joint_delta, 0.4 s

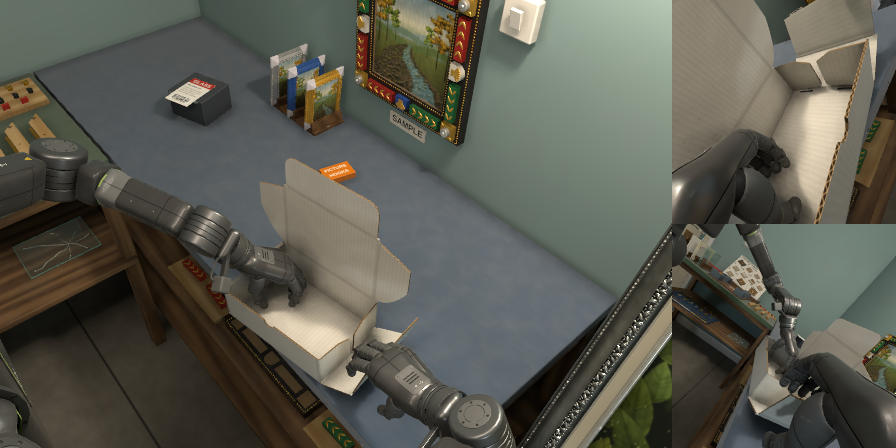R joints 42 44 -31 72 117 -86 -82, 471 -237 105, 0 47 -88, -1 88 47, 57, tips 15 10 124, 21 83 125, 4 83 125, -12 84 121, -28 86 109. L joints 63 33 -83 99 39 -55 46, 495 51 17, 1 -1 -100, -87 49 -1, 38, tips 15 -22 124, 21 -74 125, 4 -76 125, -13 -77 122, -27 -78 109. Torso joints 306. Base. Camera 131 -576 928, 45 55 -70, 78 -63 0

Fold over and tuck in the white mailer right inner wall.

R505457472567453565576501t499500500i500501500m500499500r500500500 L495499494493499502497516t499513501i500496500m500498501r500500501l500499500 B500500500
